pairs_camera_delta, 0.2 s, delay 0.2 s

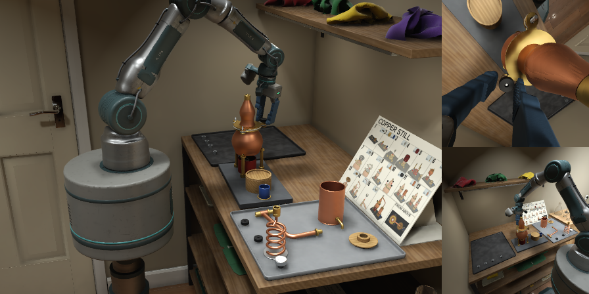R 150 -110 1941, -11 88 47, -74 -39 55, 34. Base. Camera 825, -2 -93 -36

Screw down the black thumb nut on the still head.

position x=-3 y=+6 z=-13 rotation rx=-1.0 ry=-47.6 rz=-18.1 grip=-1 | base forward=+0 left=+0 turn_left=+0.0
